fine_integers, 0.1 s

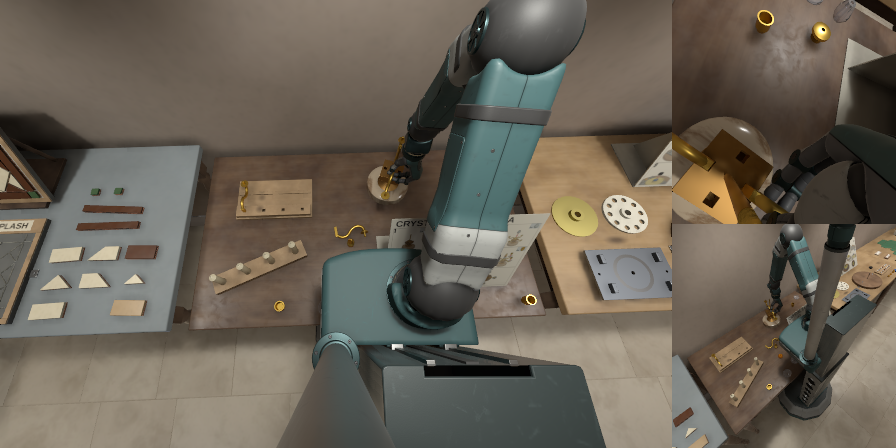R 456 -15 163, 20 55 -81, -39 -72 -58, 7, tips 14 35 124, 24 57 125, 7 58 125. Base. Head 0 69. Camera -4 173 898, 36 0 -93, 0 -100 0
45607,-1457,16267,-24509,5887,-899,732,1415,3498,12375,2397,5691,12455,668,5770,12522,0,0,0,-4,11998

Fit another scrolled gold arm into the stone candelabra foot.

45610,-1454,16056,-24545,5878,-913,0,1556,4997,11875,2249,4959,12176,573,4773,12026,-2,0,1,-4,11980
